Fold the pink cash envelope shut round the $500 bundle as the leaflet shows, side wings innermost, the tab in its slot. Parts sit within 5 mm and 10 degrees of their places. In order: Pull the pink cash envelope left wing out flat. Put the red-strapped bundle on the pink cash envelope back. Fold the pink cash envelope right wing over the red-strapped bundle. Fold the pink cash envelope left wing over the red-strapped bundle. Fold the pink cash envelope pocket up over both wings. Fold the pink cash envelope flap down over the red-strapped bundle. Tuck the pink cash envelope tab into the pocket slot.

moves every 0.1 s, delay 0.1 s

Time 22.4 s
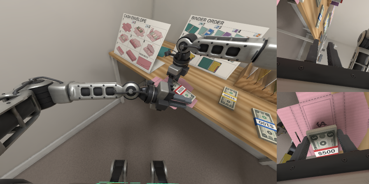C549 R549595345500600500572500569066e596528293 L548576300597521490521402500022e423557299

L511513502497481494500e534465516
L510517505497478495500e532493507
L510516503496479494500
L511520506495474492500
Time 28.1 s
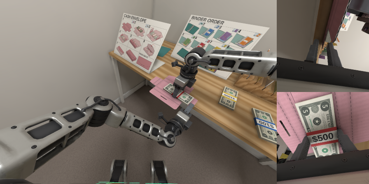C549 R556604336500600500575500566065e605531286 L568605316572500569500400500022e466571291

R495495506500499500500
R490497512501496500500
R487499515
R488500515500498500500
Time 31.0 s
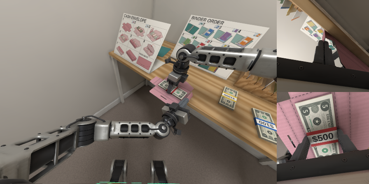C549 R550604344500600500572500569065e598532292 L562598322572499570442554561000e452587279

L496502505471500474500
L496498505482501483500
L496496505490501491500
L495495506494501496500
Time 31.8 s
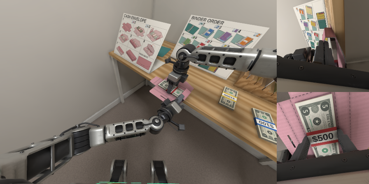C549 R550604344500600500572500569065e598532292 L557597327572500570472591529000e448592274

L497502504504500504500
L504497497518500518500e500490515
L507495494520500521517
L505498496511500512500
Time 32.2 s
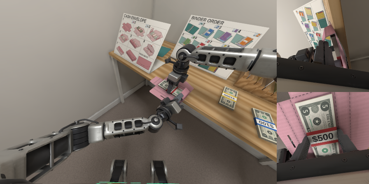C549 R550604344500600500572500569065e597532292 L557596327572500570460582542003e446590276

L502499499
hold
L496500496
L489499488
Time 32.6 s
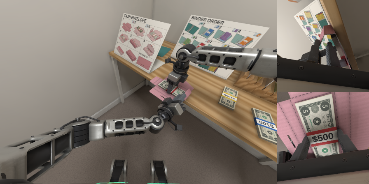C549 R550604344500600500572500569065e598532292 L557595327572500570455577546017e447588279

L480499490496500496505
L472497500490500490500
L466496513485500485500
L463496524484500484500
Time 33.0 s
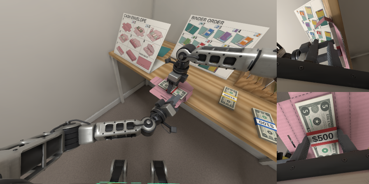C549 R550604344500600500572500569065e598532292 L547594325572500570463585538022e439590276

L462497531484500484500
L463498534484500483500e474494496
L464501536484500484500e480497494
L465505539484500484500e488502490
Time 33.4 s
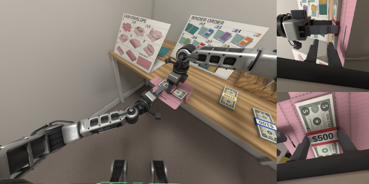C549 R550604344500600500572500569065e598533292 L531593339572500569486598515022e426589274

L469510538487500487500e500510485
L475516535
L484521529
L495524522
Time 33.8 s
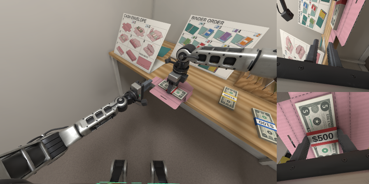C549 R550604344500600500572500569065e598532292 L519598355572500569500600500022e426593268

L505520517
L513509517500500500500
L513502514500500500478
L507499507
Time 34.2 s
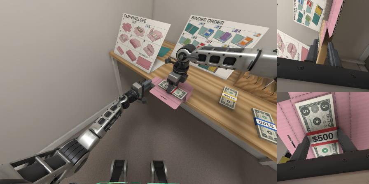C549 R550604344500600500572500569065e598532292 L522605362573500569500600500022e444598262

L502500502
hold
L500499501504499504500
L500496501513499513500
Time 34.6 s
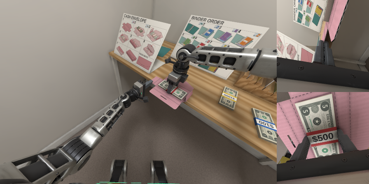C549 R550604344500600500572500569065e598532292 L523605363572500569499600501000e447597263

L501494500523499523500
L502491499532499531500
L504490498536500535500
R500504499500500500500 L505492496538499537500
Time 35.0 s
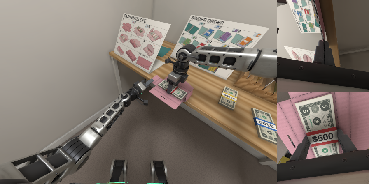C549 R550604344500600500572500569065e598532292 L523601362572500569464585538000e446597263

L506493495538499537500
L507494494538500537500
L507495493538500536500
L508497493537500535500e499501499
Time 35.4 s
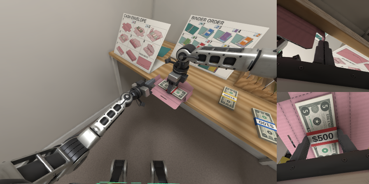C549 R550604344500600500572500569065e598532292 L526599360572500569432521570000e444597264

L508498493536501535500e499500499
L508500493536501535500e491496506
L507501493536500534500e488495509
L506502494534500533500e492497506
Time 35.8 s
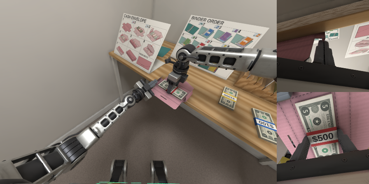C549 R550604344500600500573500569065e598532292 L529599357572500570441447561000e442597264

L506500494528501528500e498500501
L506497494518501518500e505503495
L506495494510501509500e509505491
L507495493505501505500e511504489
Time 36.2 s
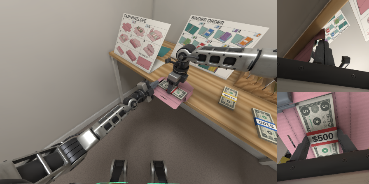C549 R550604344500600500572500569065e598532292 L531598355572500570466413535000e442597264

L508496492503501503500e510503490
L508498492503501503500e508503492
L508500492503501503500
L508502492504501504500
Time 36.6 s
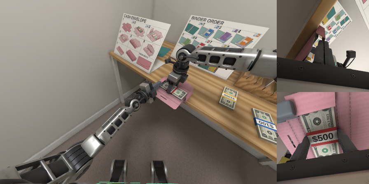C549 R550604344500600500572500569065e598532292 L534597352572500570471409529000e448599258

L504501496498501498500
L497496504484501483500
L493493507479501478517
L496496504487501487500
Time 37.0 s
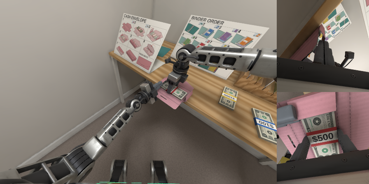C549 R550604344500600501572499569065e598532292 L534596352572500570460418540000e450600256

L499499501
hold
hold
hold
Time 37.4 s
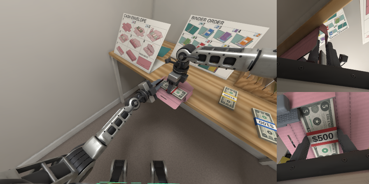C549 R550604344500600500572500569065e598532292 L533596352572500569455424546017e451600256

R500503499 L492499493
R500502499500500500520 L486499487
R500501499 L489500490
hold
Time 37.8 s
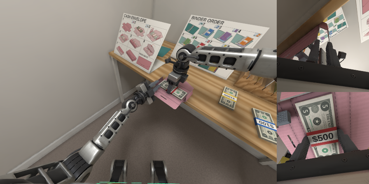C549 R550604344500600500573500569082e598532292 L530595349572500569455424546017e449601252

hold
R500498500500500500525 L499500502498500499483
R500488500 L492499507490500491500
R500477500500502500500 L485498512482500482500
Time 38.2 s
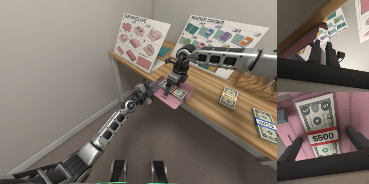C549 R550603343500600500572500569110e598532292 L529595349572500569453426549000e448601251

R501476500500516503500e506487496 L483500517478500478500
R503480501500532506500e510490493 L487502519478500479500e506497508
R506483500500540507500e513493490 L499502517487500487500e510497510
R508483498500543508500 L509501512
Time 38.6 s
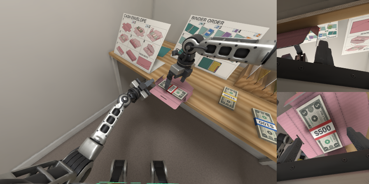C549 R551593344494600501590504542110e600528290 L523595356572500569436461566000e449601254

R510484496500544508500 L512500508499500500500
R513487494500544508500 L509501504
R515492491500543508500 L505501502500500500500
R516496490500543507500
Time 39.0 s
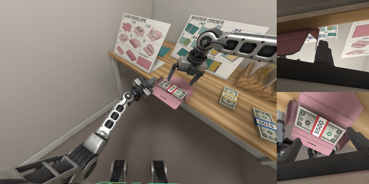C549 R556587342486599509596516478110e608526283 L527596359572500569436463567000e453599258

R515500490499540507500
R512504491499534506500
R506511496500521504500e506501492
R499517501 L500500499502500501500
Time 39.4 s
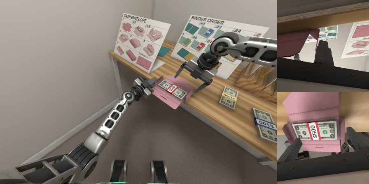C549 R562588338483597517569524432110e616527273 L527596360572500569436463567000e453599258

R494514506 L503499496509500508500
R492509508 L507498493516500516500
R491504509 L509498491524500523500
R491503509 L510499491529500528500
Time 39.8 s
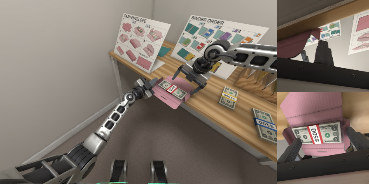C549 R559593340483597518567524430110e615528275 L529595357572500569444442559000e452599258

R491503509 L509501491530500530500
R491504509 L508502491529500529500
R491504509 L507503493527500527500
R492503509499500499500 L506504494524500523500
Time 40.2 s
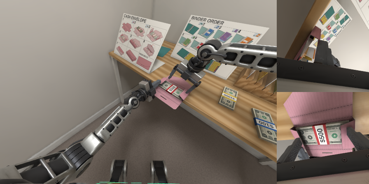C549 R555595344483597517567524430110e611529280 L533596354572500569478405522000e448599259

R494505506495500495500 L504503496514500514500
R496508504491500491500 L501501499
R498509502489500489500
R500509500490500489500
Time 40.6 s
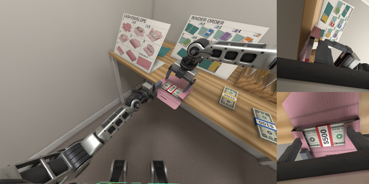C549 R553597347492599508569511428110e604529287 L534597352572500569495400505000e447599260

R501510499494500494500
R501510500498500498500
R501507500
hold
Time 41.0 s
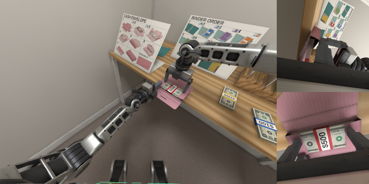C549 R553601347500600500569500428110e597530292 L534596352572500569495400505000e447599260

R500503500
hold
L498500498501500500500
L489499486503500503500
L478499472505500505500
L471502462
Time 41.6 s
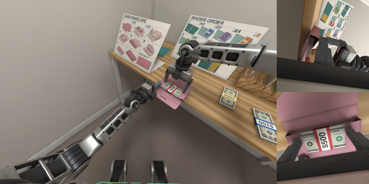C549 R553601347500600500569500428110e597530292 L532596350572500569497400503000e446600257

L470509461501500501540
L479522471501501500540
L489534485501501500540
L496541497500500500522
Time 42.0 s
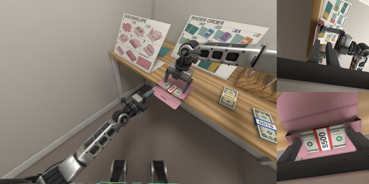C549 R553601347500600500569500428110e597530292 L521601335573500569500400500031e432602244

L502539503
L507523508
L511505511
L511486510
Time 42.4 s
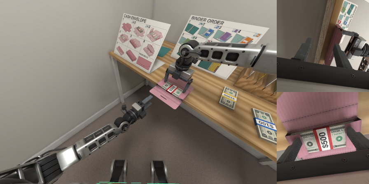C549 R553601347500600500569500428110e597530292 L521615335572500569500400500053e427599253

L508475508
L509474509
L512479512
L514486514
